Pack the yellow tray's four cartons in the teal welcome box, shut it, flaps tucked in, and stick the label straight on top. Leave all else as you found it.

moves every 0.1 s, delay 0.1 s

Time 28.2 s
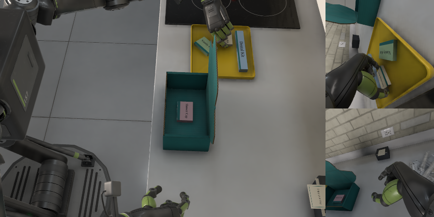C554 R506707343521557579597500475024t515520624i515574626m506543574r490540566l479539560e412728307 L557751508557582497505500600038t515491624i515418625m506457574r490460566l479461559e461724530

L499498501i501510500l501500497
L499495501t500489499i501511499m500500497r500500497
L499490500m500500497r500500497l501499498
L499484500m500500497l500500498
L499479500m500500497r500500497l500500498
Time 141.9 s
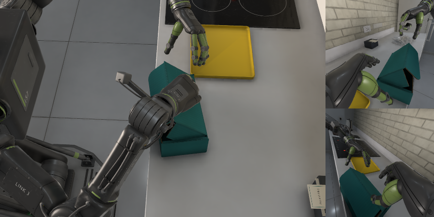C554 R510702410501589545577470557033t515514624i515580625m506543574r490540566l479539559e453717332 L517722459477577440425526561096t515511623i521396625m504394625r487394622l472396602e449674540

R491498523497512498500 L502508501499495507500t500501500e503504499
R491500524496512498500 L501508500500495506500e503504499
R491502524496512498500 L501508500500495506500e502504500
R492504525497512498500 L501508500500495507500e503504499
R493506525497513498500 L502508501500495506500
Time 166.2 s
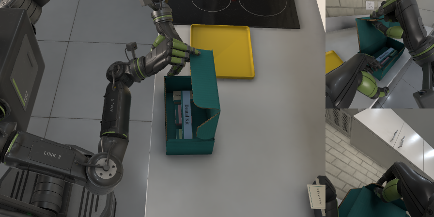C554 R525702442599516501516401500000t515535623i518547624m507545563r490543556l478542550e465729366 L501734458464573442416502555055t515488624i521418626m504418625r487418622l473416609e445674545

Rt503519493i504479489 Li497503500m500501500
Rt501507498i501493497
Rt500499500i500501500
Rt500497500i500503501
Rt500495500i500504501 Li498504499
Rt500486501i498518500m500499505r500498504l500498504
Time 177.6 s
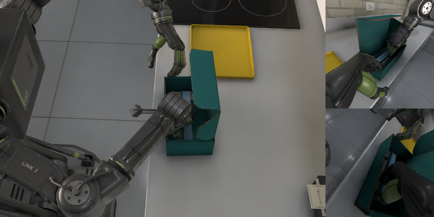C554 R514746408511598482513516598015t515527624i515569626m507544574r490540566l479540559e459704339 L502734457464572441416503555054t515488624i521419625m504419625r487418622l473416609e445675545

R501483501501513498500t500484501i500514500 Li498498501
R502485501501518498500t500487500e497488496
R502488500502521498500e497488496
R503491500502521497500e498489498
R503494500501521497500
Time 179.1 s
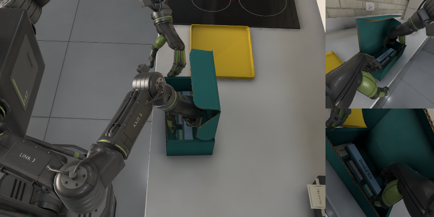C554 R519741409502598481596503529037t515511624i515583626m506544574r490540566l479540559e460694342 L502734457465572441416504555054t515488624i521419625m504419625r487418622l473416609e445675545

R500503501501520498500
R501503501501518498500e506498513
R500502500501513498500
hold
R499500499500501500500
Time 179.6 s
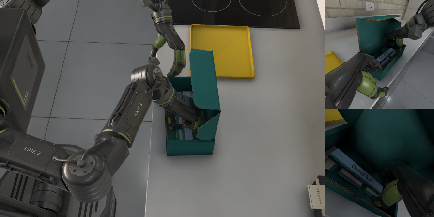C554 R519742409501598483600499502037t515511624i515583626m506544574r490540566l479540559e463694347 L502734458465572441416504555054t515488624i521419625m504419625r487418622l473416609e445675545

hold
hold
R499505499
R499510499
R499513499
R499513499
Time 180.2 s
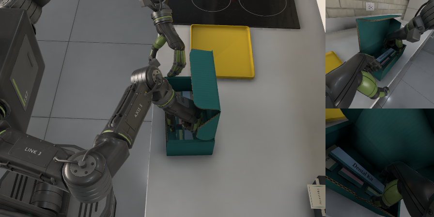C554 R519745409500598482600500502037t515511624i515583626m506544574r490540566l479540559e463696347 L502734458465572441416504555054t515488624i521419625m504419625r487418622l473416609e445675545

R499510499
R499508499
R499505500
R499502500
hold
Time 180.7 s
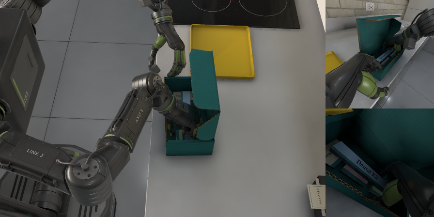C554 R519750409500598482600500502037t515511624i515583626m506544574r490540566l479540559e463698347 L502734457465572441416504555054t515488624i521419625m504419625r487418622l473416609e445675545

hold
Rt500506501i500496500
hold
Rt500505500i500495500
Rt500504500i500495500
Rt500504500i500494500
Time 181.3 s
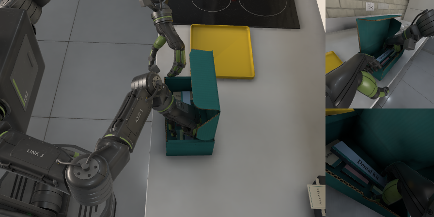C554 R519750409500598482600500502029t515517625i515577626m506544574r490540566l479540559e463698347 L502734458465572441416504555054t515488624i521419625m504419625r487418622l473416609e445675545

R500499499t500503499i500497499r500500499
Rt500507499i500493499m500500497r500500497l500500498
hold
R499499500t500508499i501492499m500500497r500500497l500500497
R499499502m500500497r500500497
R499499504m500500497r500500497l501500498
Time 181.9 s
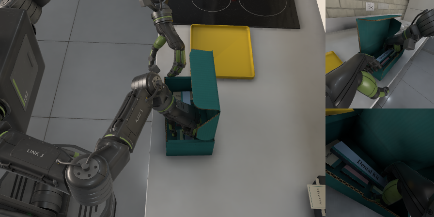C554 R519750409500598482600500502028t515518625i515576625m506544571r490540563l479540557e463698347 L502734458465572441416504555054t515488624i521419625m504419625r487418622l473416609e445675545

R499499505m500500497r500500497l501501498
R499499505
R500499505m500500497r500501498l500500498
R500499504 Li498499499
Rm500501498l500501498
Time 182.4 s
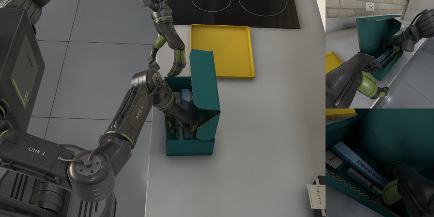C554 R519750412500598482600500502027t515518624i515576625m507544566r491540559l479540554e464698350 L502734458465572441416504555054t515488624i521418625m504419625r487418622l473416609e445675545

Rr499501499
hold
Li497500501
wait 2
Rt500504500i500496500
Rt500499500i500499500 Li498500500
Rt500498500i500502500
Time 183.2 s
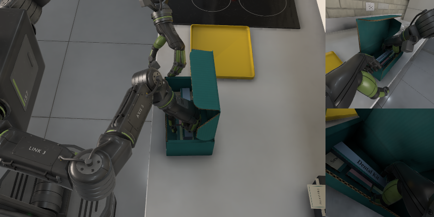C554 R519750413500598482600500502029t515517625i515576626m507545565r490541558l479541552e464698350 L502734457465572441416504555054t515488624i521418625m504419625r487418622l473416609e445675545

Rt500496500i500504500
Rt500495500i500506500m500499502r500500502l500499502
Ri500504500m500499505r500500503l500498504
Rm500499507r500500504l500499503
Rm500500506r500500504l500500503 Li499501500
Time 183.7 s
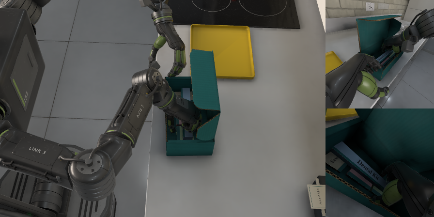C554 R519750413500598482600500502037t515511625i515582626m507544569r490541560l478540555e464698350 L502734457465572441416504555054t515488624i521418625m504419625r487418622l473416609e445675545

R499495500t500495500i500505500l500500503
R500488502m500500502r500500502l500500502e500491502
R500486510502500500500r500500502e502492507
R499491523505500500500l501500501e505498514
R498497533508500500500e507504519
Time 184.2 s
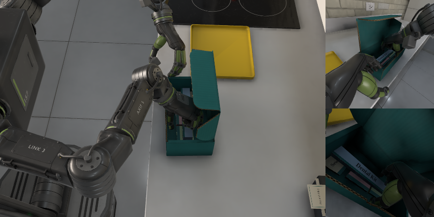C554 R519746416501599485600500502044t515507625i515587626m506543574r490541565l478540558e465696353 L502734458465573441416504554054t515488624i521418625m504419625r487418622l473416609e445675545

R498499537508500500500r500499501e507505521
R498499538508500500500l500499501e507504524
R498499537508500500500 Li498501501
R498502530507500500500
R499506521505500500500 Li498502500
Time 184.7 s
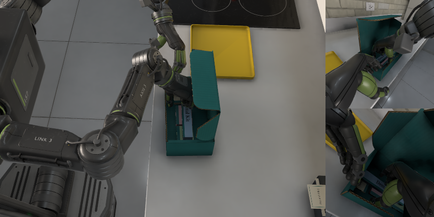C554 R519746437500600499600500502044t515507625i515587626m506543574r490540566l478539560e469699365 L502734458465572441416504554054t515488624i521418626m504419625r487418622l473416609e445675545

R499508511504500500500
R499508504
R499506500
R498503500
hold
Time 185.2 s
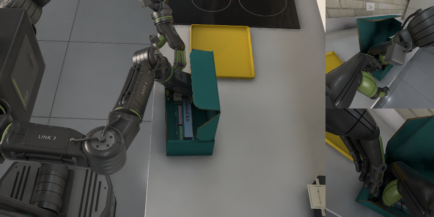C554 R519750442500600503600500502044t515507625i515587626m506543574r490540566l478539560e469702367 L502734458465573441416504554054t515488624i521419626m504419625r487418622l473416609e445675545

hold
Rt501503500i500496500
R499499499
Ri500496500
Rt500503500i500496500
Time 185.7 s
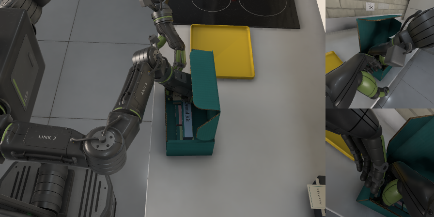C554 R519750442500600503600500502038t515510625i515583626m506543574r490540566l478539560e469702367 L502734458465572441416504554054t515488624i521419626m504419625r487418622l473416609e445675545

Ri500495500
Rt500501500i500498500
Rt501506500i501494500m500500498r500500498l501501498
Rm500500497r500500497
R499499498t500507499i500493499m500500497r500500497l501500497
R500499496t500507499m500500497r500500497l500500498
R500499495t500507499i500493499m500500497r500500497l500500498
R499499495m500500497r500500497l500500498
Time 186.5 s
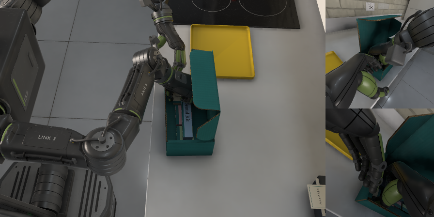C554 R519750441500600503600500502037t515511624i515581625m507544569r490540562l479540556e469702366 L502734458465572441416504554054t515488624i521419625m504419625r487418622l473416609e445675545

R499499495 Li497501500
R499499496t500507500i501493500m500500497r500501498l500501498
R499499497
hold
Rm500501499r500501499l500501499
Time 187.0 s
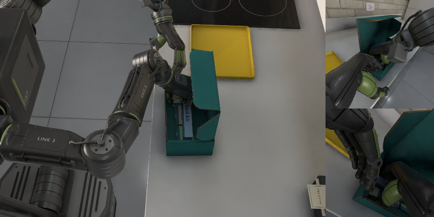C554 R519750439500600503600500502037t515511624i515581625m507544565r490541558l478541553e469702364 L502734458465572441416504554054t515488624i521419625m504419625r487418622l473416609e445675545

hold
Li498501499
Rr500501499
hold
Rt500504500i500497500 Li498502500
Rt501500500i500500501r500499501
Rt500498500i500502500
Rt500496500i500503500 Li498502501
hold
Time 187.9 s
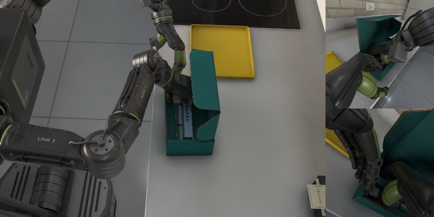C554 R519750439500600503600500502040t515509624i515583626m507545565r490541558l478542553e469702364 L502734457465572441416504555054t515488624i521418625m504419625r487418622l473416609e445675545

hold
R499495499t500498500
R499488499
R500487495499500500500t500512500i500490500m500499510r500499508l501498507 Li499501500
R501493487497500500500t500511500e499492496
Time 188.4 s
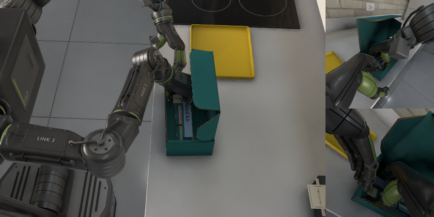C554 R519747439500600503600500502039t515509625i515582626m507544567r490540561l478541554e469700364 L502734458465572441416504554054t515488624i521419626m504419625r487418622l473416609e445675545

R503498481496500500500t500510500i500490500e498492492
R503499480496500500500t500499500i500497500e498495492
R503499480495500500500t500503499i501493499m500500499r500500499l500500499
R502499481495500499500t500503500i500499500m499500500r499500500l500499500
R502499485497500499500i500497499
